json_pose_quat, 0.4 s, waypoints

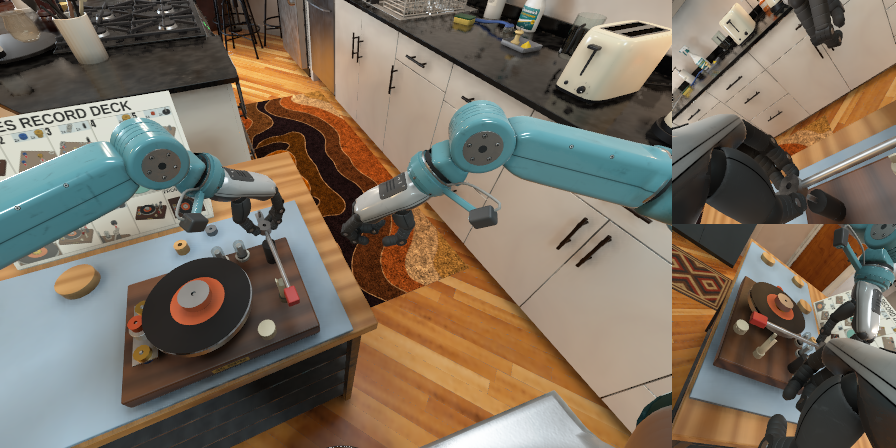R 407 -176 172, 0 0 -100, 35 94 0, 10, tips 18 29 106, 18 65 107, 6 43 75. L 519 -5 157, 1 1 -100, -38 92 0, 14, tips 16 -34 123, 23 -63 125, 6 -62 124. Base. Head -18 49. Camera 143 -24 561, 63 -20 -75, -30 -95 0
{"right": {"position": [0.407, -0.176, 0.172], "rotation": [0.001, -0.179, -0.984, 0.001], "gripper": 0.010, "thumb": [0.018, 0.029, 0.106], "index": [0.018, 0.065, 0.107], "middle": [0.006, 0.043, 0.075]}, "left": {"position": [0.519, -0.005, 0.157], "rotation": [0.006, -0.195, 0.981, 0.003], "gripper": 0.014, "thumb": [0.016, -0.034, 0.123], "index": [0.023, -0.063, 0.125], "middle": [0.006, -0.062, 0.124]}, "base": [0.000, 0.000, 0.000], "head": [-0.310, 0.848]}

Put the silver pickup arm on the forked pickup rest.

{"right": {"position": [0.407, -0.177, 0.172]}, "left": {"position": [0.519, -0.004, 0.151], "rotation": [-0.020, -0.179, 0.983, -0.034], "gripper": 0.000, "thumb": [0.016, -0.054, 0.115], "index": [0.021, -0.051, 0.121], "middle": [0.005, -0.052, 0.120]}}
